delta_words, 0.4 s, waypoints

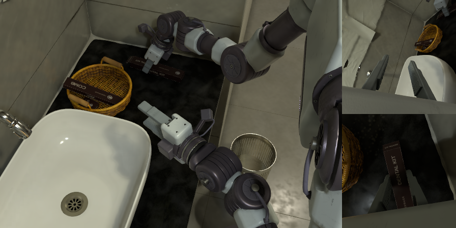R -61 957 1000, -35 93 14, 38 1 92, 36. L -46 707 585, -69 9 71, 17 99 4, 50. Camera 968, 2 77 64, 100 -2 0

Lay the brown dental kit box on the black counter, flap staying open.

R down 5 tipaway 0 close 4 L near 1 tipaway 0
